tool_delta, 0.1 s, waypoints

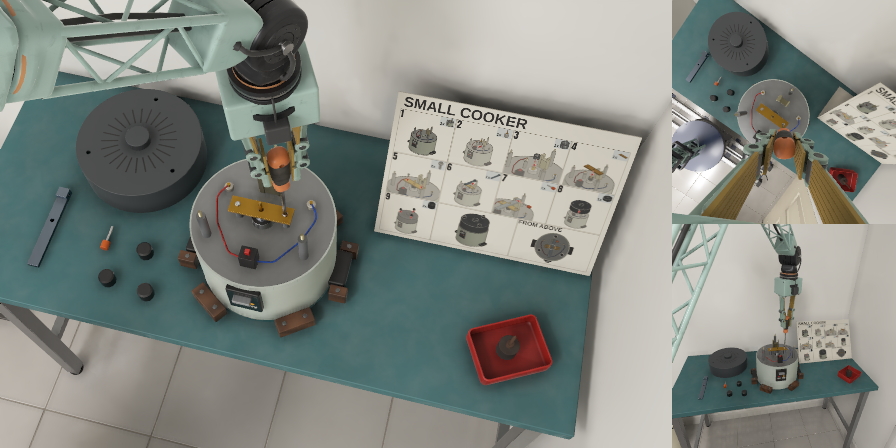R -82 1025 593, 1 100 2, 97 -2 25, 31. Base. Camera 2141, 0 90 44, 100 0 0

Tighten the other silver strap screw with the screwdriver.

R501498503498499576469
